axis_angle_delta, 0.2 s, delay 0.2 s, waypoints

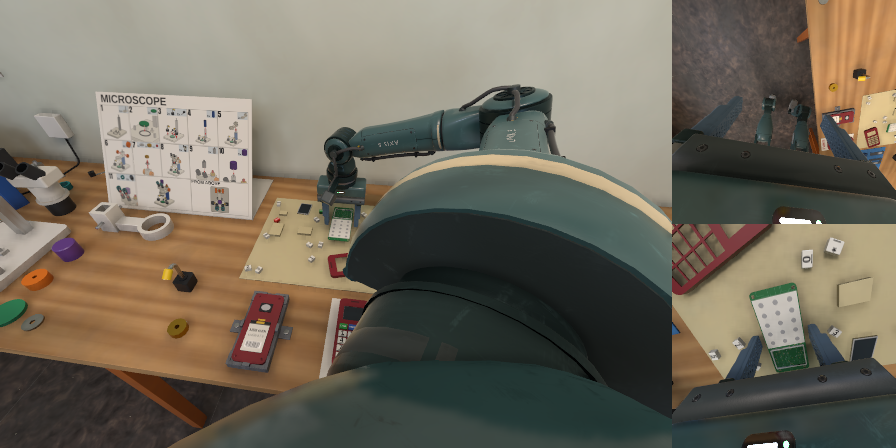R 353 -524 801, -1 0 -100, 90 43 -1, 65. L 471 96 1120, 0 0 -100, 0 -100 0, 110. Base. Head -57 43. Camera 74 -69 1286, 40 -61 -68, -84 -55 0

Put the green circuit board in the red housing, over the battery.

right position: 0.0 0.0 0.0; rotation: 0.58 -0.81 0.04 0.5; gripper: 4.8
left position: 0.0 0.0 0.0
base: 0.0 0.0 0.0
head: 0.1 -0.1
